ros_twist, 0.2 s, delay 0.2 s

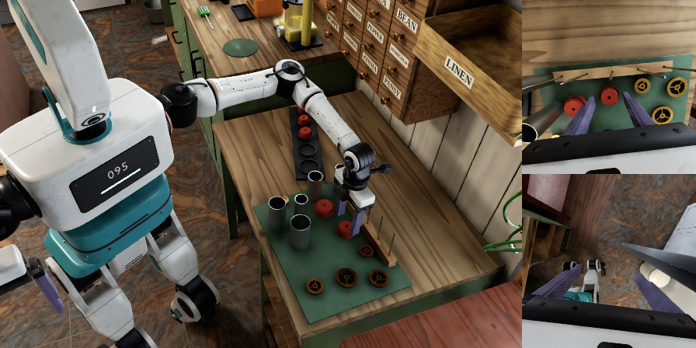R 300 -310 396, -1 0 -100, -22 -97 0, 128. L 437 486 61, -1 0 -100, 93 -37 -1, 67. Base. Camera 852 -265 1128, -49 48 -72, 71 70 -2

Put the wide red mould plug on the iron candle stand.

right_twist: {linear: {x: 0.000, y: 0.000, z: 0.000}, angular: {x: 0.00, y: 0.00, z: 0.00}}
right_gripper: {position: 0.128}
left_twist: {linear: {x: 0.000, y: -0.001, z: -0.086}, angular: {x: 0.00, y: 0.00, z: 0.00}}
left_gripper: {position: 0.067}
cmd_vel: {linear: {x: 0.000, y: 0.000}, angular: {z: 0.00}}
